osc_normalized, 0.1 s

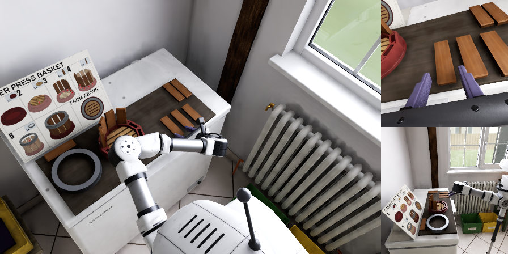R 678 -339 51, 83 12 -54, 15 -99 0, 50. Base. Camera 109 158 1167, 42 -40 -82, -57 -82 11

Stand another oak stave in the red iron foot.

[0.021, 0.001, -0.046, 0.000, 0.000, 0.000, 0.09, 0.000, 0.000, 0.000]
